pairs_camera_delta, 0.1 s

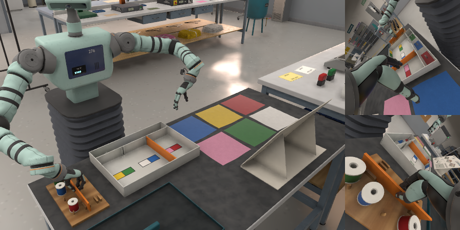R -375 286 1135, 0 87 50, 76 -32 57, 0, tips 12 32 104, 18 44 105, 2 45 105. L 44 -58 1467, 0 87 49, 60 -40 70, 81, tips 13 10 103, 18 -89 104, 3 -89 105. Base. Camera 856, 0 -87 -50

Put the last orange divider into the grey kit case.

R: position x=+0 y=-1 z=-1 grip=-1 thumb thumb_x=+4 thumb_y=+27 thumb_z=-14 index index_x=-2 index_y=-20 index_z=-10 middle middle_x=+2 middle_y=-10 middle_z=-6 | L: position x=+0 y=+0 z=+0 | base forward=+0 left=+0 turn_left=+0.0
